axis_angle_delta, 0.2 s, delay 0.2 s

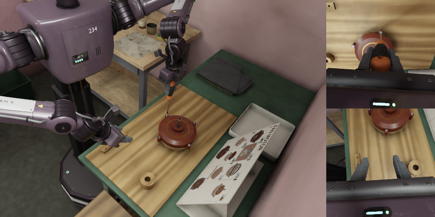R 419 -55 210, 0 67 -74, 100 0 0, 52. L 379 231 244, 0 0 -100, 2 100 0, 32. Base. Camera 865 -371 924, -45 53 -72, 70 71 8

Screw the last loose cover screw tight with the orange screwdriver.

right position: 0.0 0.0 0.0
left position: 0.0 0.1 -1.5; rotation: 0.49 0.77 -0.41 0.1; gripper: 0.0
base: 0.0 0.0 0.0
